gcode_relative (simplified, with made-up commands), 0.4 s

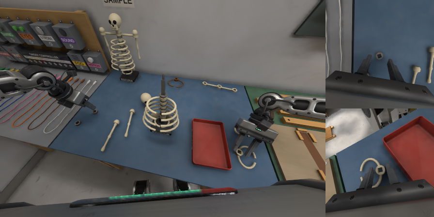R 222 -326 25, -54 35 -76, 54 84 0, 35. L 463 333 62, 24 -11 -97, -39 -92 0, 46. Base. Head -4 53. Camera 114 -5 471, 60 -4 -80, -7 -100 0

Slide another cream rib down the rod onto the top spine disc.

T1 G91 G1 X-0.7 Y0.7 Z-3.6 A0.0 B0.1 C-0.4 S34.7
